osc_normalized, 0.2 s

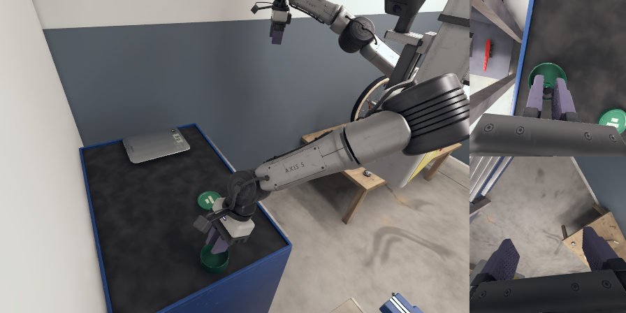R 605 61 342, 0 1 -100, 76 -65 0, 94. L 97 727 81, 5 43 -90, 99 -12 0, 16. Base. Camera -178 952 631, 57 -53 -62, -63 -77 7

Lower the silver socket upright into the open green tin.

[0.000, 0.000, 0.000, 0.000, 0.000, 0.000, -1.00, 0.017, 0.004, -0.075, 0.000, 0.000, 0.000, 1.00, 0.000, 0.000, 0.000]
